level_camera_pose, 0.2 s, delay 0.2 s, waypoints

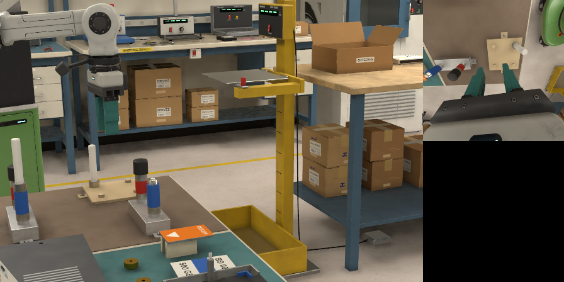R -230 319 1396, 0 100 -1, -47 1 88, 40. Base. Camera 1345, 0 25 97, 100 2 0
R442580599500600499453501588040 B500500500

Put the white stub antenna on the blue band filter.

R434581608500600500440500580040 B501500500
